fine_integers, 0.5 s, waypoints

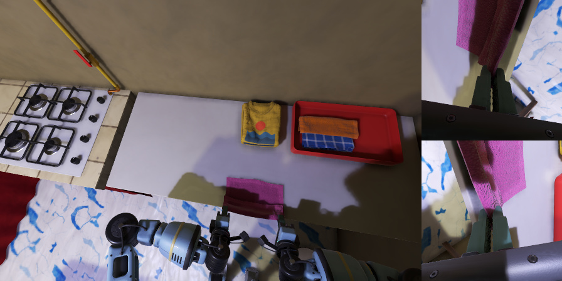R 460 -126 52, 68 0 -73, 73 -1 68, 5. L 464 93 50, 68 -1 -74, -74 1 -68, 5. Base. Camera 455 60 898, 34 15 -93, 14 -98 -11
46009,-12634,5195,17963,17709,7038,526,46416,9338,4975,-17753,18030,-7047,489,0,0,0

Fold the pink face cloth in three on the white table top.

46349,-12686,7014,19905,19641,4452,452,46807,9337,6906,-19750,19952,-4293,430,-3,-3,-1
